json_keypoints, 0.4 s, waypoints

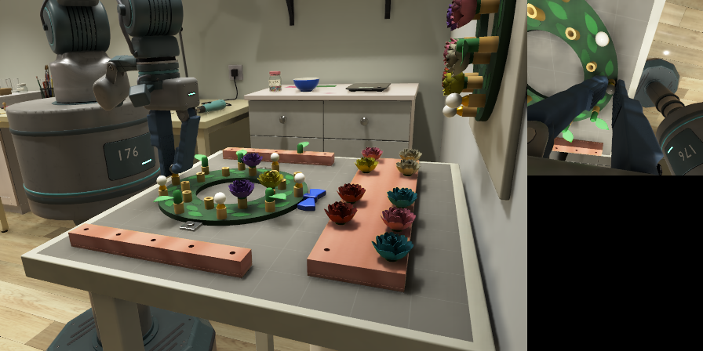R 458 -161 836, 0 0 -100, -100 -7 0, 13. Camera 942 -617 1024, -52 80 -31, 84 53 -5
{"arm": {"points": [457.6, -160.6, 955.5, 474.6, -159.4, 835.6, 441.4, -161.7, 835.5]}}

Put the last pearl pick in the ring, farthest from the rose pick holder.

{"arm": {"points": [458.1, -160.8, 955.5, 482.2, -158.9, 835.5, 433.9, -162.3, 835.6]}}
